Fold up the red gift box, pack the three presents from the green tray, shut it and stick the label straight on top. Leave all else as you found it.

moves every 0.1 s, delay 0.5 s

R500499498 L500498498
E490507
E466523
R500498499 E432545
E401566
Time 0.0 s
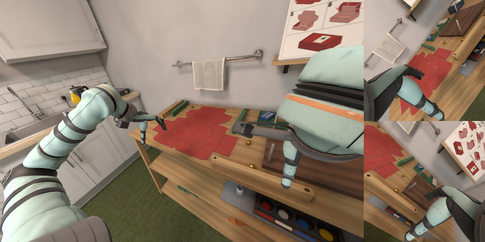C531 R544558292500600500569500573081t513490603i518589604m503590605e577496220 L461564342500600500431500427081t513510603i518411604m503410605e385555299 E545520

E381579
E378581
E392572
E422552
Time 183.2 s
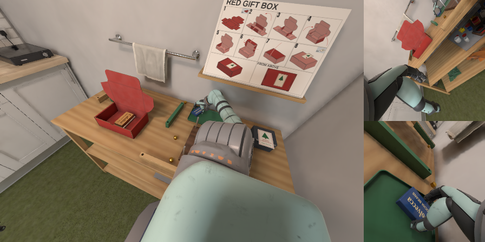C546 R540644419506600506428500570048t513508605i518569605m503568606e566596330 L385618244485598514488512402063t512498604i518423606m503422605e416594151 E434544

Rt501513498i500491499m500494499
R500497499t501512499m500493499
hold
R500496499
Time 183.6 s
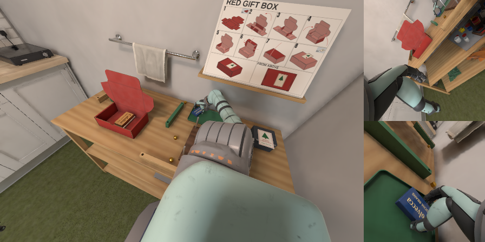C546 R540644419506600506428500570047t513508605i518567605m503568605e566596330 L385618244485598514488512402063t512498604i518423606m503422605e416594151 E434544

R499491497
R498484496e504498498
R495477493e507497496
R493475490
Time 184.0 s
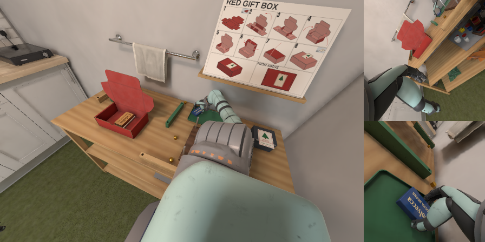C546 R540644419506600506428500570045t513510604i518567605m503567605e566596330 L385618244485598514488512402063t512498604i518423606m503422605e416594151 E434544

R495483493
hold
hold
hold
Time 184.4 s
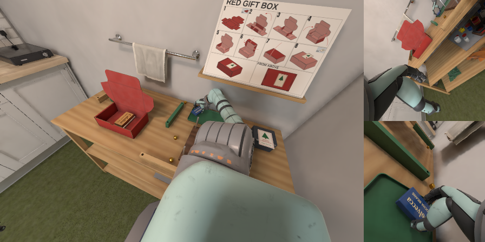C546 R539641419506600506428500570045t513509605i518567605m503567605e568595330 L385618244485598514488512402063t512498604i518423606m503422605e416594151 E434544

R483494484500498500500
R466490470501497500500
R461488465501496499500
R460488465501496499500
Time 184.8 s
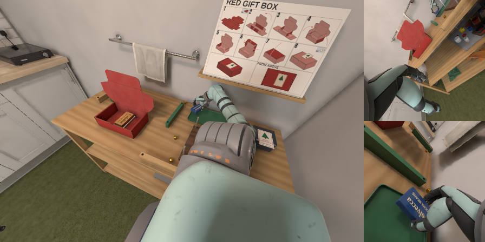C546 R537634417506600507428500570045t513509605i518567605m503567605e570594329 L385618244485598514488512402063t512498604i518423606m503422605e416594151 E434544

R459488466500496500500e500505494
R459489467499496501500e497505497
R459488468500495501500e496503501
R459487467500495501500e495502505
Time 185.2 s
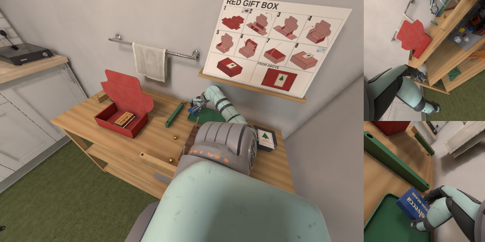C546 R530633410506600507427500568045t513509605i518567605m503567605e572595325 L385618243485598514488512402063t512498604i518423606m503422605e416594150 E434544

R458486468499495500500e492501509
R457486469499495500500
R457487471499495501500
R457487472499495501500
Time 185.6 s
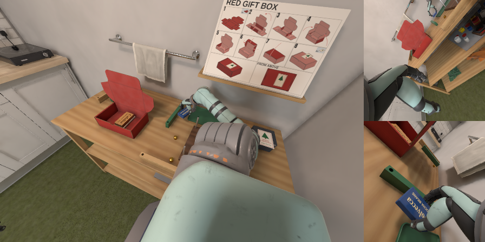C546 R512629396507599508423500564045t513509605i518567605m503567605e573597323 L385618244485598514488512402063t512498604i518423606m503422605e416594151 E434544

R457487473499495501500
R456487475499495501500e472502521
R454490481499495501500
R453493490499494501500
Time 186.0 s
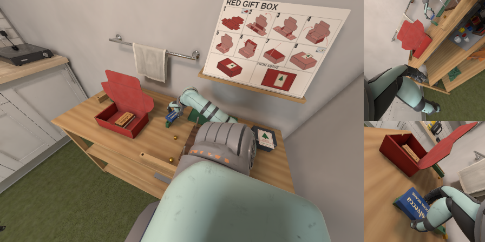C546 R494624382506599509418500558045t513509605i518567605m503567605e570597327 L385618244485598514488512402063t512498604i518423606m503422605e416594151 E434544

R452496500500494501500
R451498508500494501500e453503516
R451500514500494501500e450504512
R452500517500494501500e451501510
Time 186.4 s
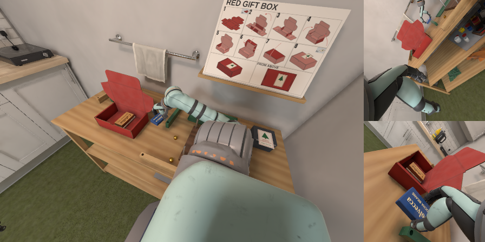C546 R475619371505600508415500552045t513509605i518567605m503567605e560597335 L385618244485598514488512402063t512498604i518423606m503422605e416594151 E434544

R454500522500495501500e451498508
R455501525500496501500t499513498m501495499
R456501527501496501500
R459501525501497501500
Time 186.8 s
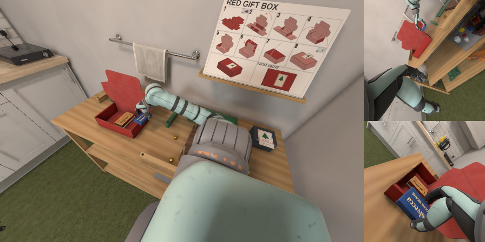C546 R453618370504600508410500544045t513509605i518567605m503567605e541597344 L385618244485598514488512402063t512498604i518423606m503422605e416594151 E434544

R475500515501498501500
hold
R501498501t501513499
hold
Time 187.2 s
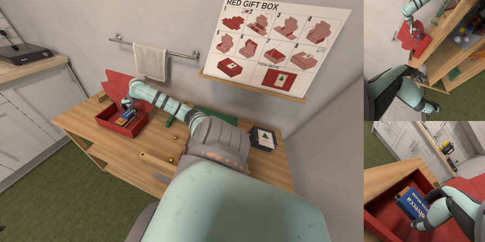C546 R433619379504600507407501537045t513509605i518567605m503567605e520596347 L385618244485598514488512402063t512498604i518423606m503422605e416594150 E434544

hold
hold
hold
hold
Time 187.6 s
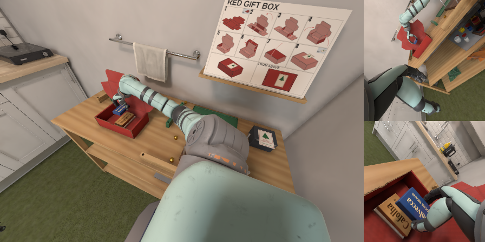C546 R421619386503600508406500534045t512509604i518566605m504567605e508593348 L385618243485598514488512402063t512498604i518423606m503422605e417594150 E434544

R501499499
Rt502514499
hold
hold
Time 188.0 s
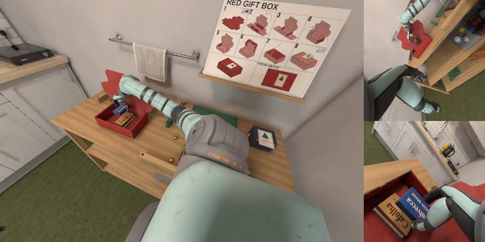C546 R421619386503600508406500534045t512509604i518566605m504567605e507593348 L385618243485598514488512402063t512498604i518423606m503422605e416594150 E434544

R501513499
R502528499
R502530499
R501524498
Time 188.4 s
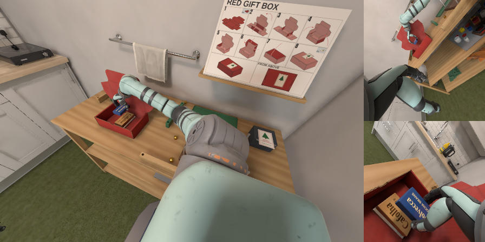C546 R421620386503600508406500534045t513509604i518566605m504567605e507593348 L385618243485598514488512402063t512498604i518423606m503422605e417594150 E434544

R501518499
R501512499
R501506499
hold
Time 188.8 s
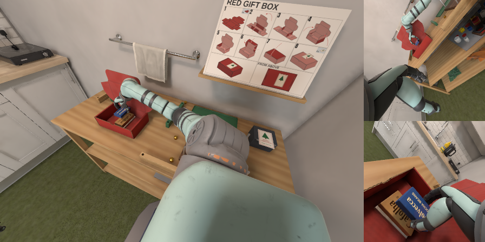C546 R421626386503600508406500534045t513509604i518566605m504567605e508595346 L385618243485598514488512402063t512498604i518423606m503422605e417594150 E434544

hold
hold
R500499500
hold
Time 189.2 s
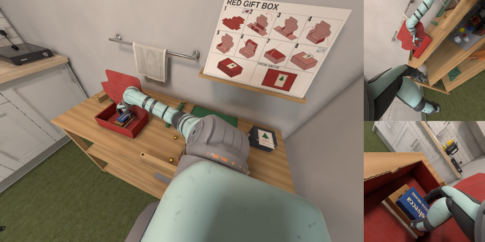C546 R421635386503600508406500534045t513509604i518566605m504567605e508598344 L385618243485598514488512402063t512498604i518423606m503422605e417594150 E434544

hold
hold
R501500499t501508500i500496500m500497500 L500490502503494499500t500494500i500504499m500505500
R501499499t500501500i500499500m500499500 L499481505506489498500t500488500i500509499m500510500
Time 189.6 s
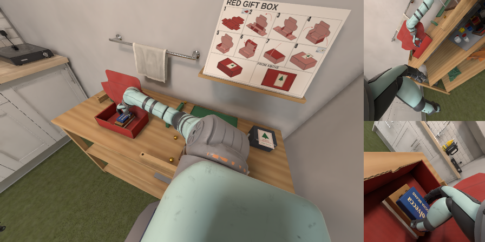C546 R421635387503600509406500534045t513509604i518566605m504567605e508598344 L385618244485598514488512402063t512498604i518423606m503422605e416594151 E434544

R502489499t500499500i500501500m500501500 L499478507508487497500t500487500i500512500m500512500
R501476498t500499500i500501500m500502500 L499478507508487497500t500494500i500506500m500507500
R500465495t500499500i500502500m500502500 L499478506507487497500t500497500i500505500m500505500
R500462489t500498500i500503500m500503500 L499479506507487497500i500502500m501500500
R499469477499499501500t500495500i500507500m500506500 L499478506508487497500t501492499i500506500m500502500
